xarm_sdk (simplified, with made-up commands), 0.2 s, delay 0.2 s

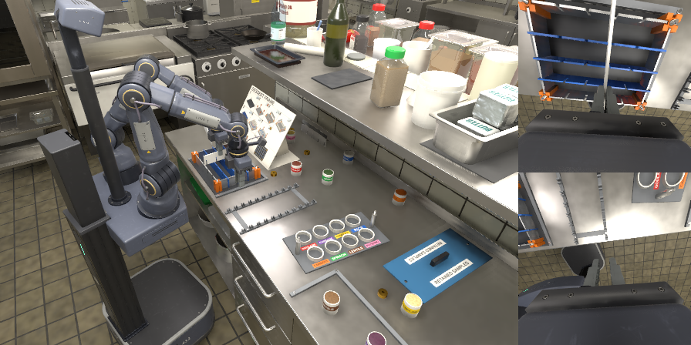R 261 -402 252, 1 0 -100, -29 -96 0, 18. L 450 -45 127, 0 0 -100, -22 -98 0, 3. Base. Camera -381 -1156 1009, 57 58 -59, 71 -70 0
right.set_servo_cartesian([260.9, -402.1, 251.7, -179.8, -0.3, -17.1])
right.set_gripper_position(139)
left.set_servo_cartesian([449.5, -45.0, 126.9, -179.7, -0.2, -12.8])
left.set_gripper_position(22)
base.move(0.0, 0.0, 0.0)

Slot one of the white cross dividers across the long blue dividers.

right.set_servo_cartesian([260.9, -402.0, 251.7, -179.8, -0.3, -17.1])
left.set_servo_cartesian([447.6, -52.3, 110.0, -180.3, -0.2, -14.7])
left.set_gripper_position(3)
